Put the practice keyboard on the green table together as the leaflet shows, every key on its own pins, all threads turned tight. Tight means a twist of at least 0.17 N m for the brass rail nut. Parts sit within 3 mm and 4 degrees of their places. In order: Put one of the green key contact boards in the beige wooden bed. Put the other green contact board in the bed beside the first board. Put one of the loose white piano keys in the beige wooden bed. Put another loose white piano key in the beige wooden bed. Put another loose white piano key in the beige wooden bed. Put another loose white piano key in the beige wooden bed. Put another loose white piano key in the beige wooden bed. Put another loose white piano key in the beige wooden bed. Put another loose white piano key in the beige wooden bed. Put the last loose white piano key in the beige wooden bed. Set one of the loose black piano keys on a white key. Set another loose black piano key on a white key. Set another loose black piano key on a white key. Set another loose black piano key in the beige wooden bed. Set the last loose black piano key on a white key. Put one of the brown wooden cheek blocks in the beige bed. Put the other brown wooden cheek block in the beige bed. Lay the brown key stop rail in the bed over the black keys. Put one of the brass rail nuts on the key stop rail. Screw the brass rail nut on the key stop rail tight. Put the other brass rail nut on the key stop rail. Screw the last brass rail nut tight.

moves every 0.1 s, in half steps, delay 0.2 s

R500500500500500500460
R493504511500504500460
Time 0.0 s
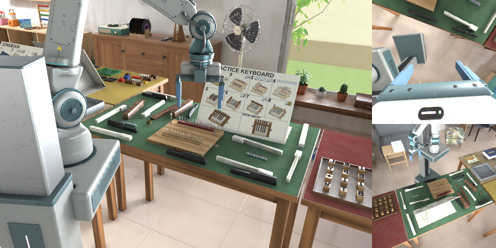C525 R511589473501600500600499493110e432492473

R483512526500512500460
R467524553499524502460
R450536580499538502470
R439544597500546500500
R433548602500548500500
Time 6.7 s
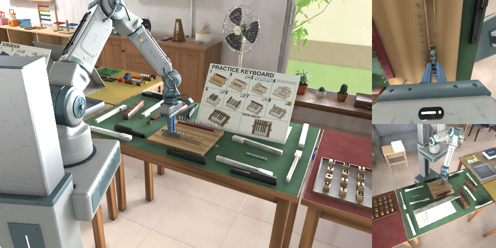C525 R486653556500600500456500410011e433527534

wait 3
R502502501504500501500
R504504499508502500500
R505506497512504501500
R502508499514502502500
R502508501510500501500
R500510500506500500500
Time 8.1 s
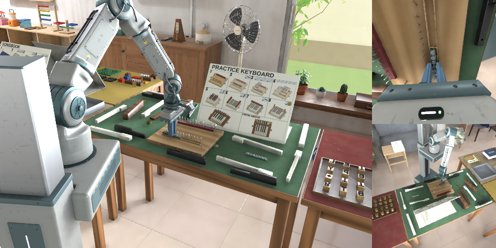C525 R487656556500599510454509412011e441525529

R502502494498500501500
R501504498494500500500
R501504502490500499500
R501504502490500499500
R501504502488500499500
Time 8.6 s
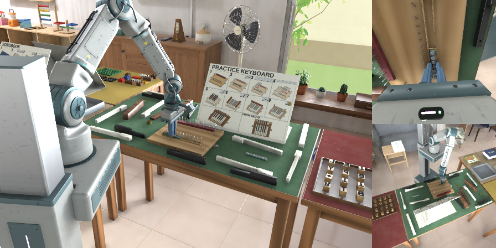C525 R487656555499600507454506411011e439527531

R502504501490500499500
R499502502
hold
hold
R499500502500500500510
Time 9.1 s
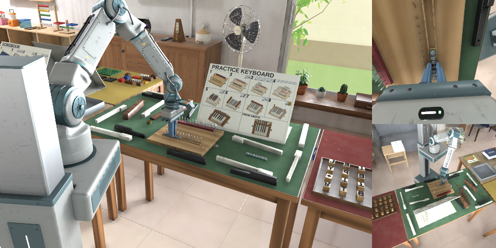C525 R487657555500600500454500411011e436530535

R500500500500500500508
hold
R500500500
R500492500
R502474501
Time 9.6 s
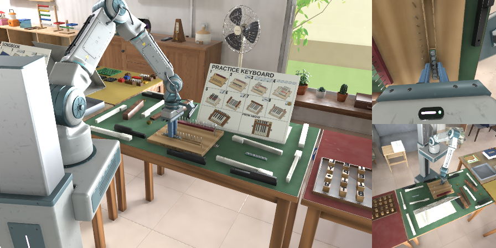C525 R487657555500600500454500411019e436530535

R519456493
R554444477
R590448464500502500500
R612464454
R618482453500502500500e570522488
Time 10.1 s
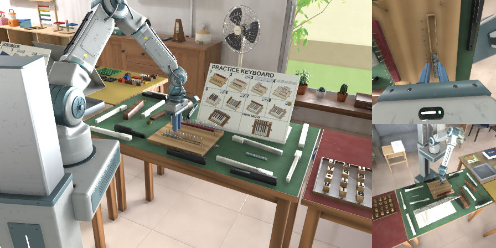C525 R497647552500600500454500411019e439526531

R623494450
R623500450500502500500
R623500450500504500500
R621500452
R621500452501502498500
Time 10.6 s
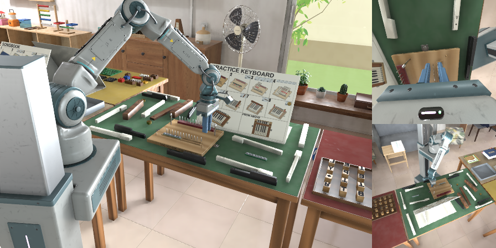C525 R532644538499600500451500413019e459534527

R619500451501502498500
R614502454
R607504458500502500500
R599508463
R581514468
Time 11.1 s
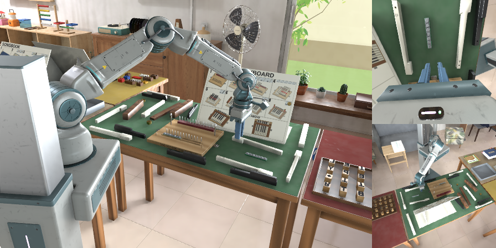C525 R559644528500600500450499413019e480549517

R553524479
R528524489
R509516496501502498500
R502504499
hold
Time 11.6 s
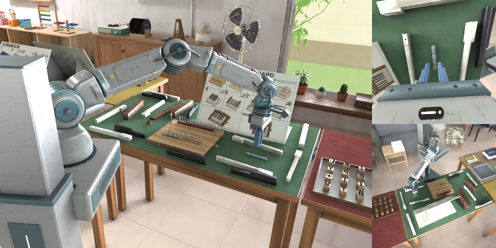C525 R572649523500600500449500414019e490561510

hold
hold
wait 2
R499524498500500500509
R499548498
R499560498
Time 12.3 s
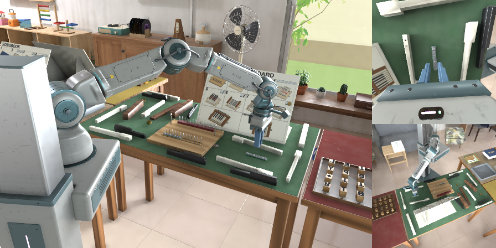C525 R572650523500600500449500414021e490562510

R500550500
R498530499
hold
R500500500
R500500500
